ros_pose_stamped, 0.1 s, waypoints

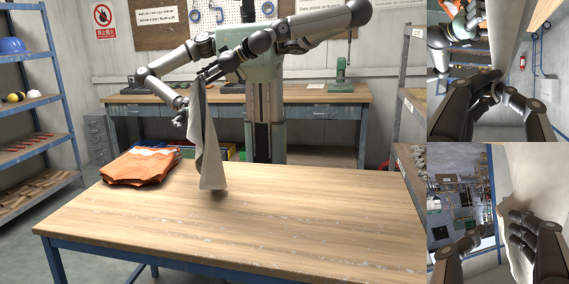R 582 -47 1097, 84 53 -13, -53 85 0, 34, tips 0 -27 145, 23 25 147, 0 25 147, -23 25 147. L 563 33 1279, 19 -87 -46, 98 21 0, 0, tips 0 4 142, 23 -3 144, 0 -13 147, -23 -1 144. Base. Camera 1579 657 1449, -81 -48 -33, -49 87 -8
right_pose: {position: {x: 0.5822, y: -0.0467, z: 1.0973}, orientation: {x: -0.207, y: 0.723, z: 0.184, w: 0.633}}
right_gripper: {position: 0.0344}
right_thumb: {thumb_x: 0.0000, thumb_y: -0.0269, thumb_z: 0.1452}
right_index: {index_x: 0.0230, index_y: 0.0250, index_z: 0.1466}
right_middle: {middle_x: 0.0000, middle_y: 0.0252, middle_z: 0.1466}
right_ring: {ring_x: -0.0230, ring_y: 0.0251, ring_z: 0.1467}
left_pose: {position: {x: 0.5630, y: 0.0328, z: 1.2789}, orientation: {x: 0.538, y: 0.664, z: -0.326, w: 0.404}}
left_gripper: {position: 0.0000}
left_thumb: {thumb_x: 0.0000, thumb_y: 0.0043, thumb_z: 0.1423}
left_index: {index_x: 0.0230, index_y: -0.0029, index_z: 0.1440}
left_middle: {middle_x: 0.0000, middle_y: -0.0129, middle_z: 0.1475}
left_ring: {ring_x: -0.0230, ring_y: -0.0012, ring_z: 0.1437}
base: {forward: 0.0000, left: 0.0000, turn_left: 0.000}

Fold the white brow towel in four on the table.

right_pose: {position: {x: 0.6012, y: -0.0386, z: 1.0972}, orientation: {x: -0.207, y: 0.723, z: 0.183, w: 0.633}}
right_gripper: {position: 0.0327}
right_thumb: {thumb_x: 0.0000, thumb_y: -0.0268, thumb_z: 0.1452}
right_index: {index_x: 0.0230, index_y: 0.0244, index_z: 0.1467}
right_middle: {middle_x: 0.0000, middle_y: 0.0251, middle_z: 0.1467}
right_ring: {ring_x: -0.0230, ring_y: 0.0244, ring_z: 0.1468}
left_pose: {position: {x: 0.5630, y: 0.0331, z: 1.2791}, orientation: {x: 0.538, y: 0.664, z: -0.326, w: 0.404}}
left_thumb: {thumb_x: 0.0000, thumb_y: -0.0053, thumb_z: 0.1373}
left_index: {index_x: 0.0230, index_y: -0.0017, index_z: 0.1439}
left_middle: {middle_x: 0.0000, middle_y: 0.0001, middle_z: 0.1424}
left_ring: {ring_x: -0.0230, ring_y: -0.0011, ring_z: 0.1437}
base: {forward: -0.0001, left: 0.0001, turn_left: 0.000}
